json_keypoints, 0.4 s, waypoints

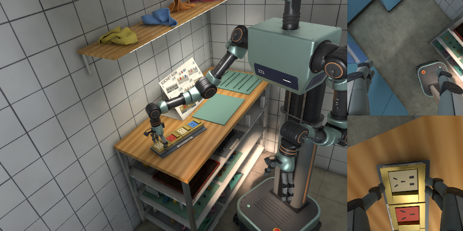R 554 -414 44, 0 0 -100, 7 -100 0, 79, tips 0 -49 144, 12 46 146, -12 47 146. L 385 248 168, 29 0 -96, -35 -93 -11, 126, tips 0 75 145, 12 -74 147, -12 -74 147. Base. Camera 980 674 1011, -37 -74 -56, -84 53 -15
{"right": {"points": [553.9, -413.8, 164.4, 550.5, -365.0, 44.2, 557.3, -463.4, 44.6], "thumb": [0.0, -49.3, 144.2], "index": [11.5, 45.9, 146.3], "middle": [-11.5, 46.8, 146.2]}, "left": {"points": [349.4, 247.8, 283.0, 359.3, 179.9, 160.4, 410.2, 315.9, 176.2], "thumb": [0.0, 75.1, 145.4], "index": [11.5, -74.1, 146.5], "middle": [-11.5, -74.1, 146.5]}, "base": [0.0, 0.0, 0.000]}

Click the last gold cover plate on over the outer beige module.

{"right": {"points": [553.7, -414.7, 167.0, 550.6, -368.6, 47.1, 556.9, -460.4, 46.9], "thumb": [0.0, -49.5, 144.2], "index": [11.5, 46.5, 146.9], "middle": [-11.5, 47.4, 146.7]}, "left": {"points": [349.2, 247.6, 282.9, 359.2, 179.6, 160.4, 410.1, 315.6, 176.2]}, "base": [-0.1, 0.0, 0.000]}
